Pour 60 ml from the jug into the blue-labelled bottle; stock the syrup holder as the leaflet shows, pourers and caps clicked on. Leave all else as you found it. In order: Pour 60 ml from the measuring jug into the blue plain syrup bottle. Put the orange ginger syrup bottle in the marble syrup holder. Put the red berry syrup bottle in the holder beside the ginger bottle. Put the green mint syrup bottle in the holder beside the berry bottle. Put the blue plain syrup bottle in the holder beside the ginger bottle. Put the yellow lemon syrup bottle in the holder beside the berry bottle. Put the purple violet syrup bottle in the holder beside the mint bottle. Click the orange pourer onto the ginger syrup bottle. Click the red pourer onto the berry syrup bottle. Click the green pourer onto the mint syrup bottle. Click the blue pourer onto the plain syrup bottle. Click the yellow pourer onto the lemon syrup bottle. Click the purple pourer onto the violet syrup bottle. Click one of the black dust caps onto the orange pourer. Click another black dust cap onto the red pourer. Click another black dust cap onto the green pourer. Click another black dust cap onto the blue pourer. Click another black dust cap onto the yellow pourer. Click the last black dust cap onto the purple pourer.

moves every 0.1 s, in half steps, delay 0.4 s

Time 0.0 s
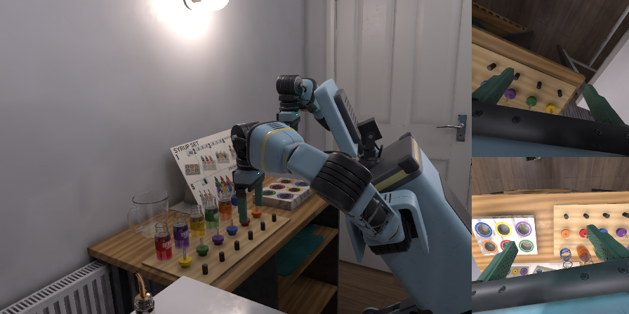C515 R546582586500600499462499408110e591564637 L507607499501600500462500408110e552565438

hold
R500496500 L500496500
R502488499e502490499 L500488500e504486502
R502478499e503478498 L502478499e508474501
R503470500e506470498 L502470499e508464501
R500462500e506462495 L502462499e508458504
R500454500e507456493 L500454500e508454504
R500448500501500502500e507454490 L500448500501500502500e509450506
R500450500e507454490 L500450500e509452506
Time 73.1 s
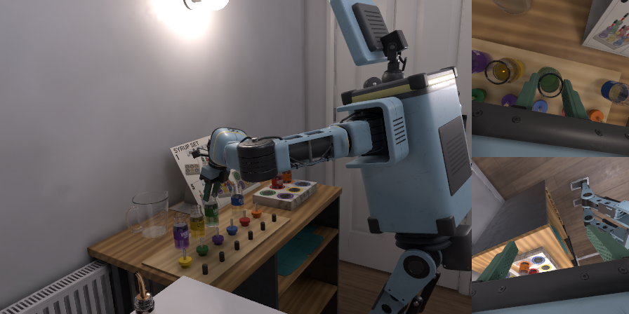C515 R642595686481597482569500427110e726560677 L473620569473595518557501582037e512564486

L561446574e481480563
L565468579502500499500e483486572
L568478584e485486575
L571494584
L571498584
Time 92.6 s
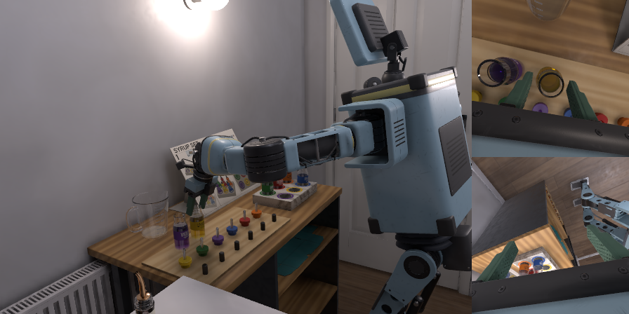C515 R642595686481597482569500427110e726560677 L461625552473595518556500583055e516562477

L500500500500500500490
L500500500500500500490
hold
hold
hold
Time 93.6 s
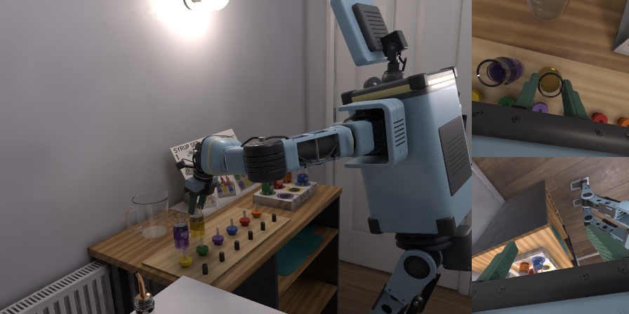C515 R642595686481597482569500427110e726560677 L461625552473595518556500583037e516562477

L571458570
L573466570
L575472569
L573470570
L573474570
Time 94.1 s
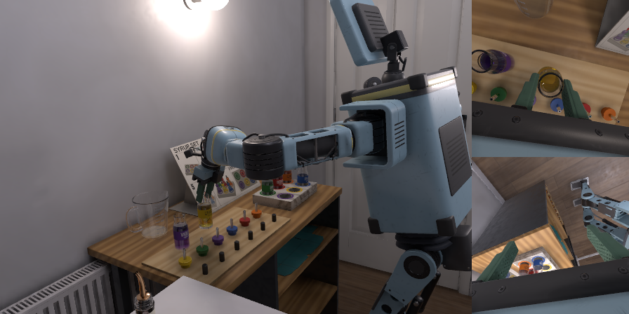C515 R642595685481597482569500427110e726560677 L470616560473595518556500583037e515560479

L576474571e479486562
L575474569e481482569
L575474572e483484575
L575474572e486486582
L573474570e490484584
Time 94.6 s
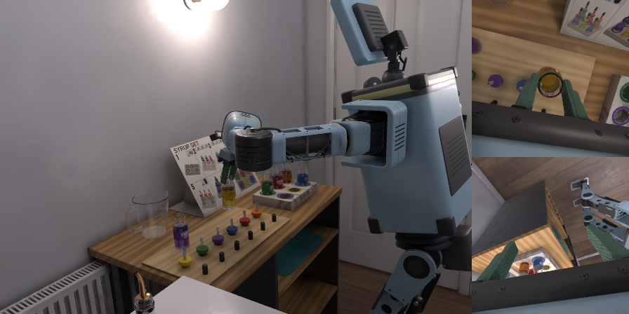C515 R642595686481597482569500427110e726560677 L488608577473595518556501583037e510558492

L575474569e495484588
L576472571502500499500e501482590
L576472571e508480593
L575476569e513480592
L576478571e519482597
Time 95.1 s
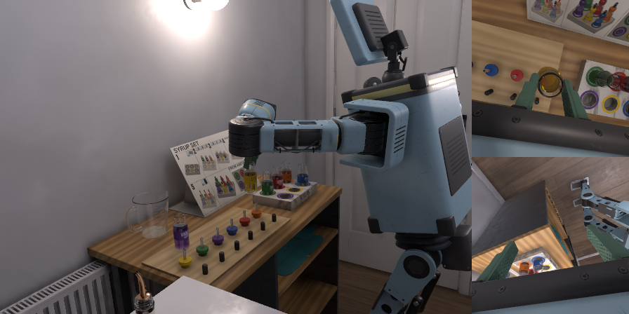C515 R642595686481597483569500427110e726560677 L508601596473595518556501583037e506554513

L575480572500502500500e526484597
L575488572e534488594
L576500571e540492592
L573526566e538508583
L562550559e536524573
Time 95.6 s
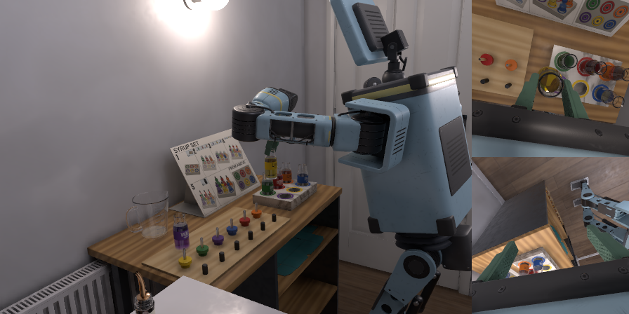C515 R642595686481597482569500427110e726560677 L531594616473595518556500583037e509549539

L542568541e526536550
L526576526e517540530
L513568511e508536514
L504548502e502526503
L502522499e500512500
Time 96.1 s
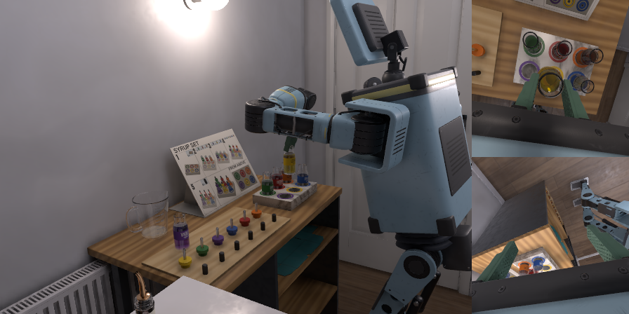C515 R643595686481597482569500427110e726560677 L551598635473595518557501582037e519550563

Le499502498
hold
hold
hold
hold
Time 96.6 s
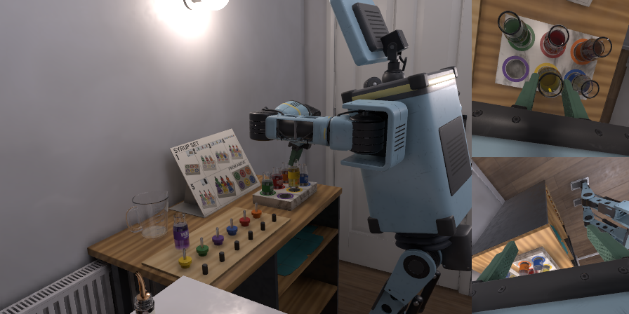C515 R642595686481597483569500427110e726560677 L554613638473594518557500582037e522558567

L500502500499500498500
L500506500
L500510500
L502510499
L502508499500498500500
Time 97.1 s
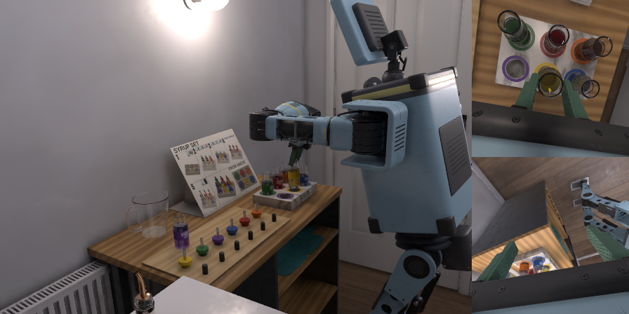C515 R642595686481597482569500427110e726560677 L554613638473594518557500582037e522558567

L500508500
L500510500
L500512500
L500510500
L500510500
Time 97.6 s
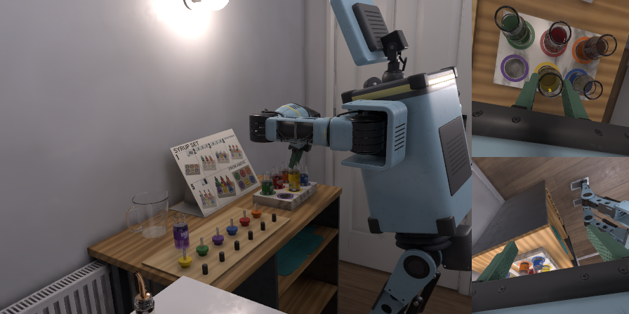C515 R642595686481597482569500427110e726560677 L555616638474595518556500583037e522559567

L502510499
L502510499
L500508500
L500510500
L500510500
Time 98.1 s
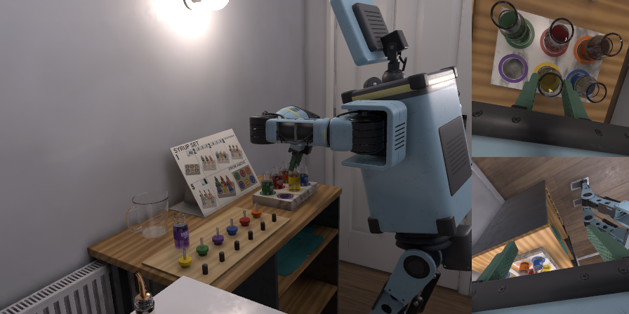C515 R642595686481597482569500427110e726560677 L554619638474595518556500583037e522561567

L500510500
L500510500
L500510500
L500510500
L500512500
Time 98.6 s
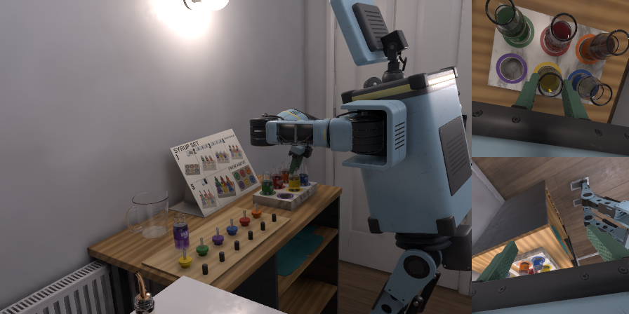C515 R642595686481597482569500427110e726560677 L554622638474595518556500583037e522563568

L500498500
hold
hold
hold
hold
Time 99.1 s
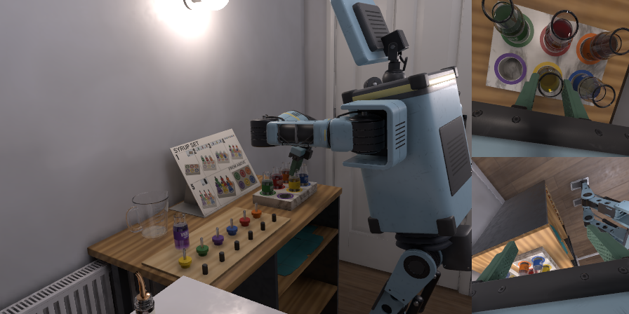C515 R643595685481597483569500427110e726560677 L555624638473595518556501583037e522564568

hold
L499500498500500500518
hold
hold
hold
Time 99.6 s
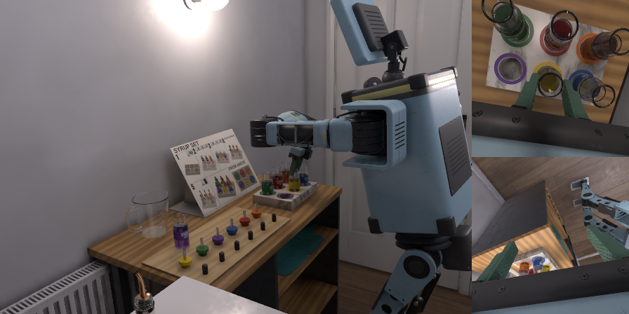C515 R642595686481597482569500427110e726560677 L555624638474595518556500583037e522564568

hold
hold
L499474498
L490450490
L465450466500498500500
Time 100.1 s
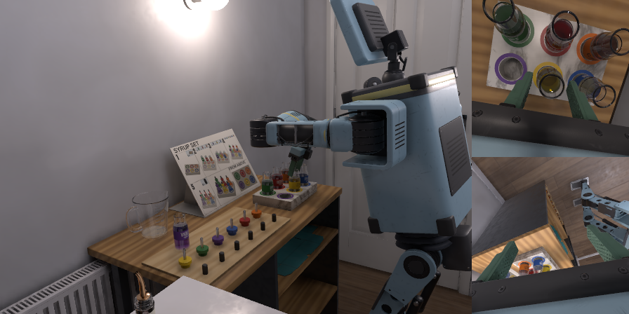C515 R642595686481597482569500427110e726560677 L554624638474595518556500583055e522564567

L439466440500496500500
L424480426500494500500
L422490423500494500500
L422494423500492500500
L425496424498494501500e472492404
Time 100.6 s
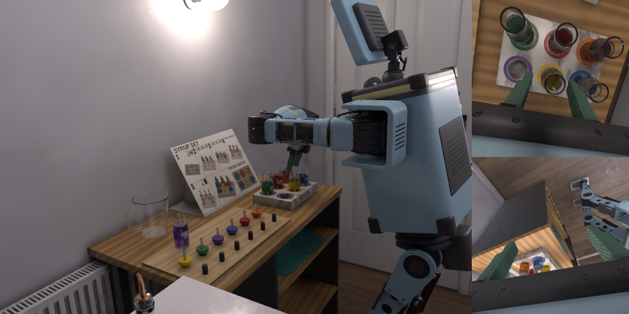C515 R643595686481597482569500427110e726560677 L551616635473595518556500583055e519560563

L425500424498494501500e478490402
L422500423500494500500
L422500423500494500500
L422498423498492501500
L424500422500492500500
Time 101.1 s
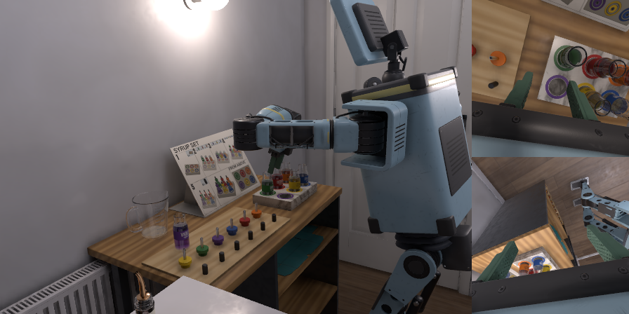C515 R642595686481597482569500427110e726560677 L530613614472595516551500586055e508558538

L422500423500494500500
L422500423498494501500
L422500423498494501500e518496420
L422500423500494500500e522494425
L422498423501492502500
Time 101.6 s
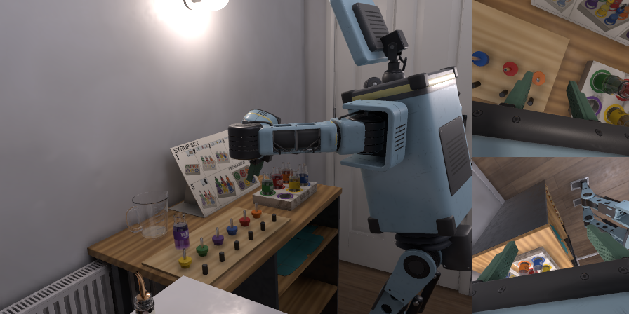C515 R642595686481597482569500427110e726560677 L509613594471595515545500589055e506558511

L424500422500492500500
L421500422500494500500
L422500423500494500500
L422500423500492503500
L425500424500494503500
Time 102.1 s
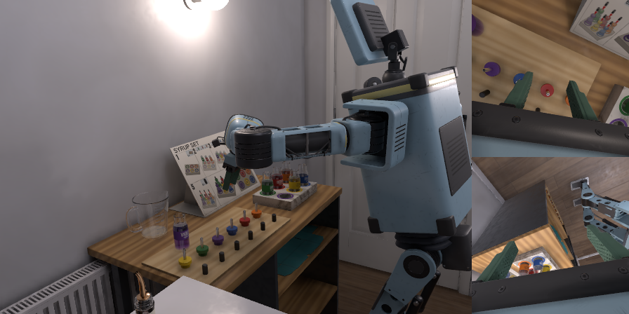C515 R642595686481597482569500427110e726560677 L488613573471595513540500592055e511558489

L424502422500494500500
L426504425500494500500
L432508433498494501500
L448510449
L466512468501496502500
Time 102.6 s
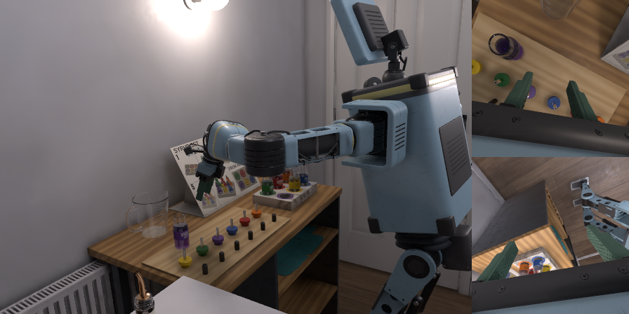C515 R642595686481597482569500427110e726560677 L466613552470595511535500594055e517559476

L484508485
hold
L500500500
hold
L500504500
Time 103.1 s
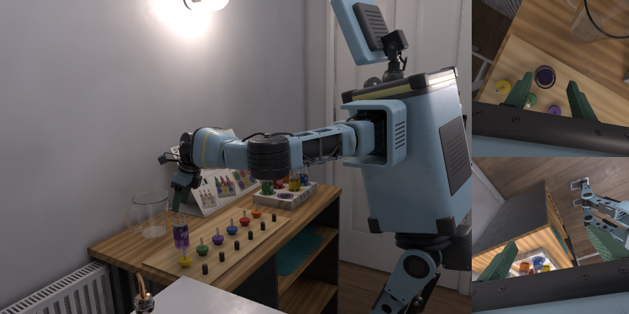C515 R642595686481597482569500427110e726560677 L451615537470595510531500595055e519559473

L502520499
L502538499
L502544499e498502501
L500536500
L500518500
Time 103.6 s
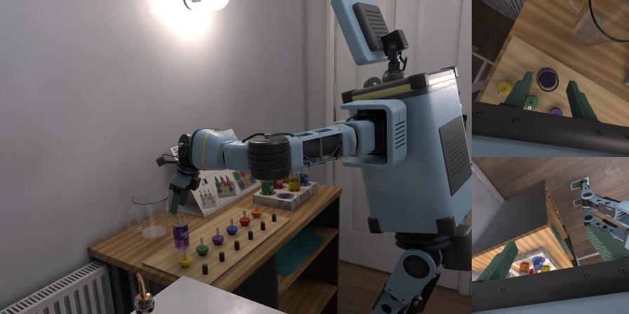C515 R642595686481597482569500427110e726560677 L450616536469595510530500595055e519560473

hold
L502502499497500500500
L500502500497500500460
L500500500500500500460
L499500498500500500460
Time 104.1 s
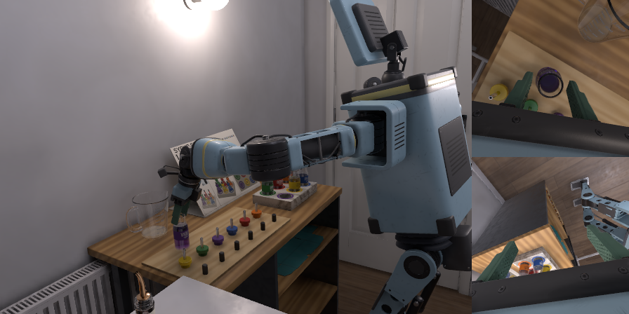C515 R642595686481597483569500427110e726560677 L450625535469595510530500595055e518561474

L500500500500500500462
hold
hold
hold
hold
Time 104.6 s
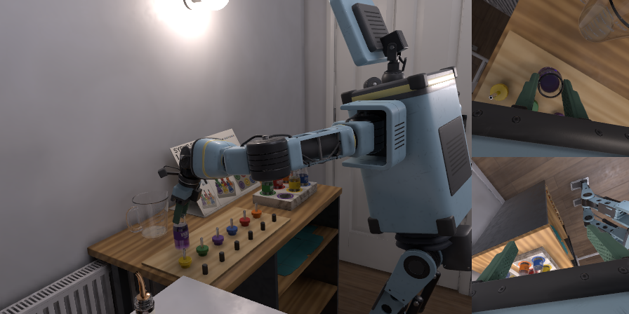C515 R642595686481597482569500427110e726560677 L450625535469595509530500595036e518561474

L501472502
L507446507
L526426526501502502500
L546426543500504500500
L562442559500506500500
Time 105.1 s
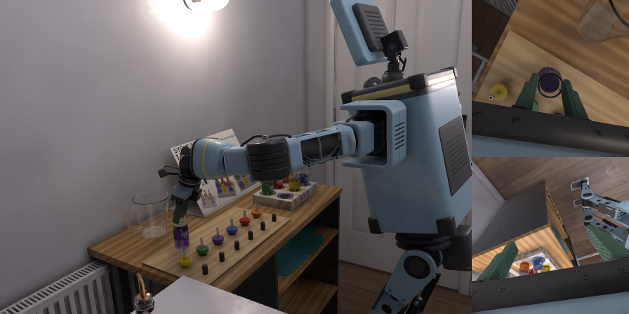C515 R642595686481597482569500427110e726560677 L450625535469595509530501595036e518561474

L573460570500508500500
L576476574500508500500
L578484577502506499500e484490526
L581492577502506499500e482488533
L580496576500508500500
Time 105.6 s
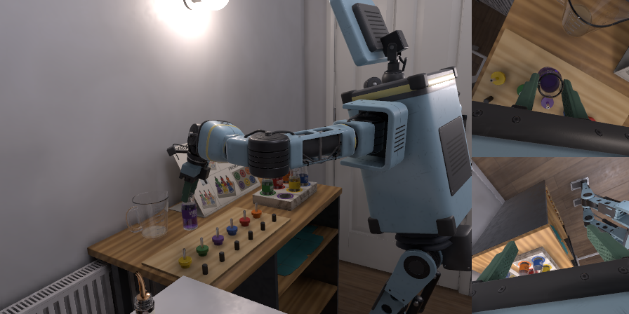C515 R642595686481597482569500427110e726560677 L459609544469595510532501595036e518558474

L580498576499508498500
L579498574500508497500
L580496576502508499500
L579498574500508500500e477490566
L579496574500508500500e478488575
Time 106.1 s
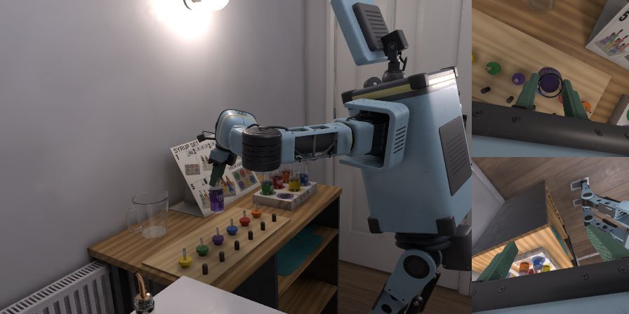C515 R642595686481597482569500427110e726560677 L481605564470594512539501592036e514556482

L580496576500508500500e481492583
L581496574500508500500e486492589
L581498574500506500500e491492593
L579498574502506499500e496494597
L580500576502508499500e503496599
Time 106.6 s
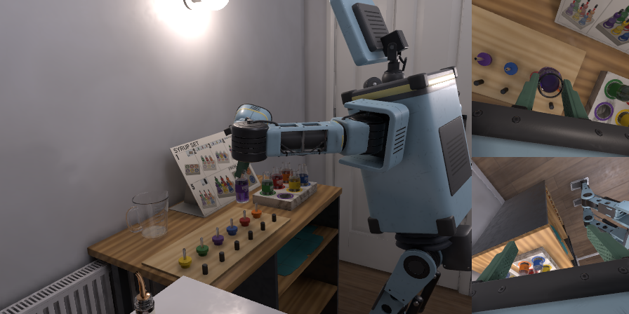C515 R642595686481597482569500427110e726560677 L500605582471595514545501590036e508554500

L577506572500508500500e509500600
L579506574500508500500e516500600
L574522567500508500500e521508594
L564528560502506499500e523512580
L543536538502504499500
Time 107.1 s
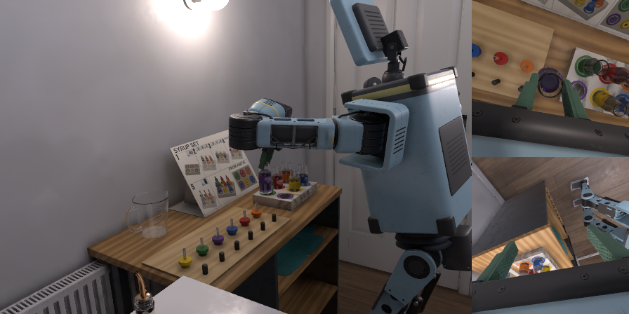C515 R642595686481597482569500427110e726560677 L522604602472595516550501586036e506553526

L521534519
L506520505
hold
hold
L502498499
